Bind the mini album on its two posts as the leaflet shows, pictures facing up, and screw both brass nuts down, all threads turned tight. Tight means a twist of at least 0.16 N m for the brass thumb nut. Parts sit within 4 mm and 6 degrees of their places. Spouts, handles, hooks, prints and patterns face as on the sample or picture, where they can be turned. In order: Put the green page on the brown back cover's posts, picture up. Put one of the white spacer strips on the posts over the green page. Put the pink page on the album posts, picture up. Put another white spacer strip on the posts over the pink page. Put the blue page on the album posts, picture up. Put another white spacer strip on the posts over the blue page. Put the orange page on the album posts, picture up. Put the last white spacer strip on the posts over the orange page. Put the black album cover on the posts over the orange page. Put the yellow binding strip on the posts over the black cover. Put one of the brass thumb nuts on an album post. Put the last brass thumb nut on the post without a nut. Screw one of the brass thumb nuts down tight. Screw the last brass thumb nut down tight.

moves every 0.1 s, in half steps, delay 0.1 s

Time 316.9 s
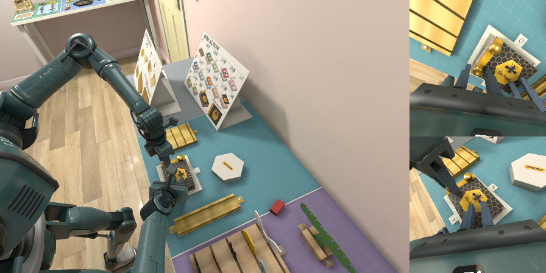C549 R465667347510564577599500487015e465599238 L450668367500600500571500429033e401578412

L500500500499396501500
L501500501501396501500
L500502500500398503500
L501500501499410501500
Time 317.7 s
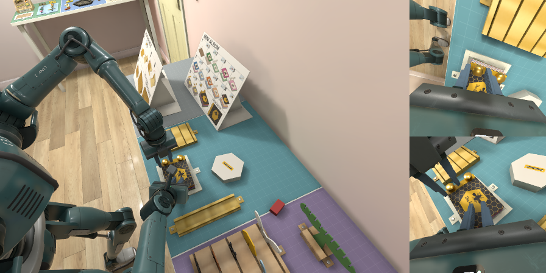C549 R465667347510564577599500487015e465599238 L450668366500600500587500549033e402572407

hold
L501502499500500500485
L501502499500504500500
L501504501500516500500
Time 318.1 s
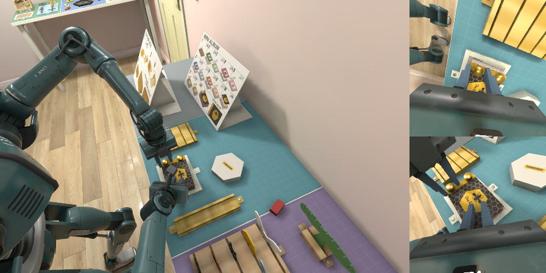C549 R465667347510564577599500487015e465599238 L450668366500600500587500549026e402572407

L501504501500534500500
L501504501500564500500
L501504501500590500493
L501504501501602499504
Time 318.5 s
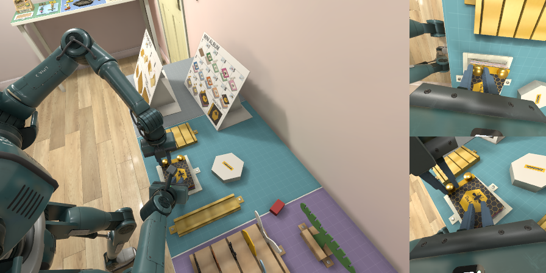C549 R465667347510564577599500487015e465599238 L450668366500600500599500517022e402573408

L501504501501606499500e499518510
L501504501501606499500
L501504501500606497500
L501504501499606499500
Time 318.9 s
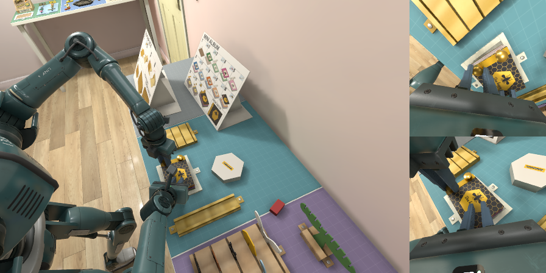C549 R465667347510563577599500487015e465599238 L450668366500600500583500444022e401577411

L501504501499606499500e499514507
L503504500500606497500
L503504500500606497500
L503504500499606499500
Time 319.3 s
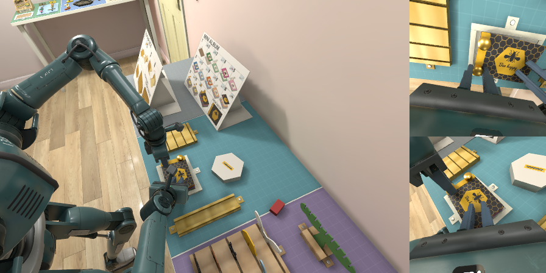C549 R465667347510564577599500487015e465599238 L450668366500600500520500402022e401580413

L503504500500606500500
L503504500500606497500e499510504
L503504500500606497500
L503504500500606500500
